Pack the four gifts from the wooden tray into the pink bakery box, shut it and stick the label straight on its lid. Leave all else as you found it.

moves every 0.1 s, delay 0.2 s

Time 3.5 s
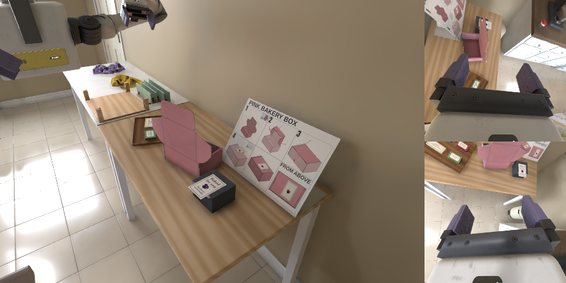C532 R363551422570564532566460436094e268573401 L431531513536558427418482445094e423528625

hold
hold
B500500502
B499500506
B498500513
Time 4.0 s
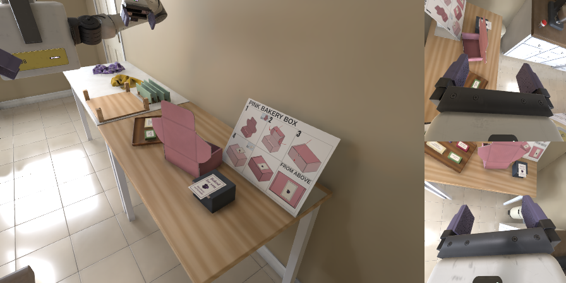C532 R363551422570564532566460436094e268573401 L431531513536558427418482445094e423528625

B497500520
B496500527
B495501533
B494501540
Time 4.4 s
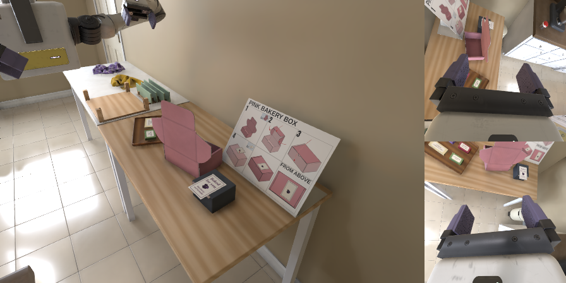C532 R368551426569564535568460439094e275573400 L431531520539558429421482442094e417528632

B493500546
B492501552
B491502557
B491502563
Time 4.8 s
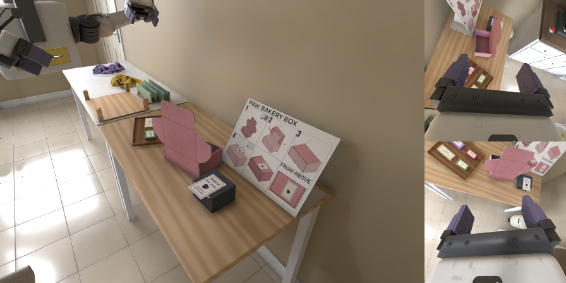C532 R379551436564564543575460448094e291573400 L430531538548558434429482432094e402528649

B490503567
B490503571
B490504575
B490505579
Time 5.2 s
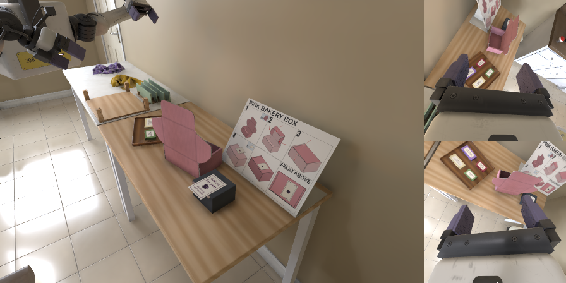C532 R394551456554564554584460463094e316573404 L425531565559558444443482420094e375528670

B490505581
B491505583
B492506584
B492506586
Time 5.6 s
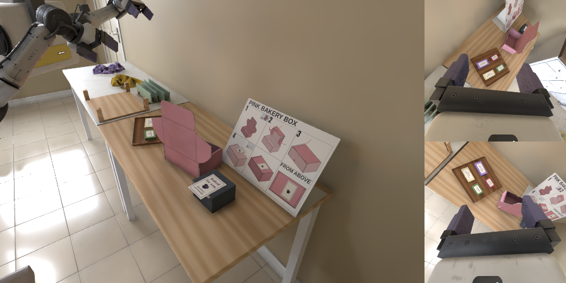C532 R408551485540564566590460484094e345573416 L413531598571558460463482409094e340528688

B493506586
B494506587
B495506586
B495506585
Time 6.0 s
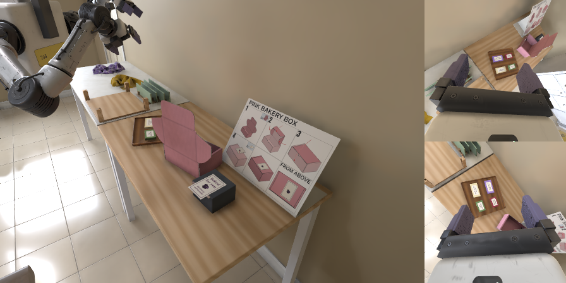C532 R417551518522564574591460507094e374573435 L393531629579558479487482403094e299528698

B496506582
B497505580
B498504577
B499504574
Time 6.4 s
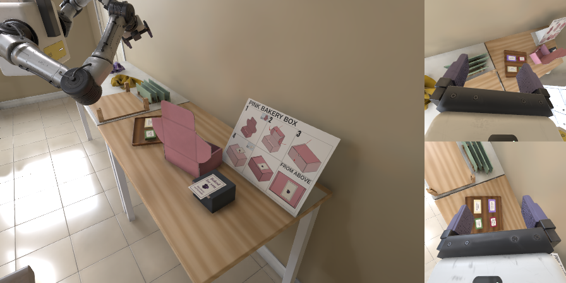C532 R419551552503564577587460530094e397573461 L368531653582558499512482402094e261528697

B499504570
B499503566
B499502560
B500501555
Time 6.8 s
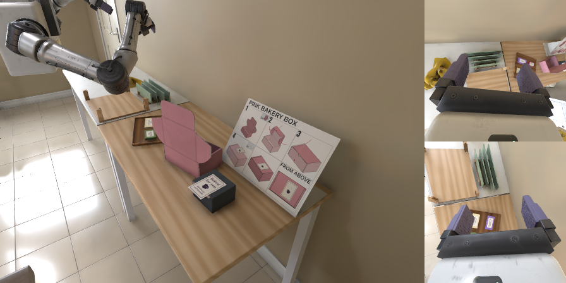C532 R414551581487564576578460548094e412573486 L343531669580558516532482407094e230528688

B500501550
B500501544
B500500538
B500500532
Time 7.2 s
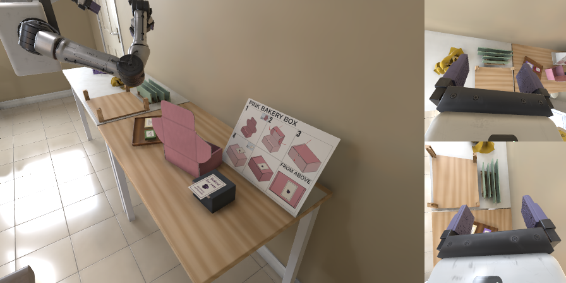C532 R408551600475564573570460559094e420573505 L323531675576558529547482413094e209528678

B500500525
B500500518
B500500511
hold
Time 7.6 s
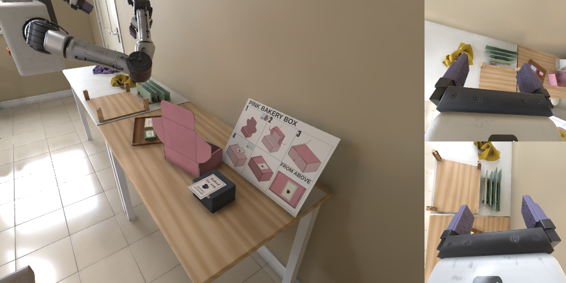C532 R403551610468564570564460565094e424573515 L312531678573558536554482418094e200528671

hold
R501501499
R506506491498500499500
R511511483496501498496
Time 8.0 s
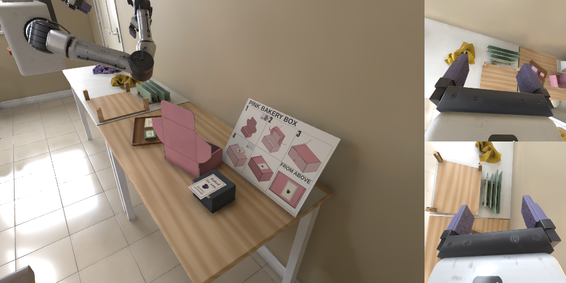C532 R402551611468564570564460566094e424573516 L310531678573558536555482419094e199528670

R515515477494501497500
R517517474493501496494
R518517474493501496500
R518518473493501496500
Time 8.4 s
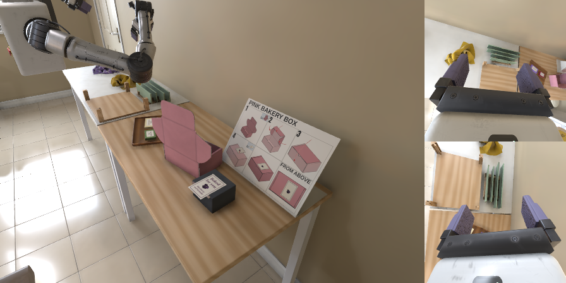C532 R407556604471569566563462568094e424573507 L310531678573558536555482419094e199528670

R522522467492501496496
R526525461491502495493
R528528457489502494500
R529528457489502493496
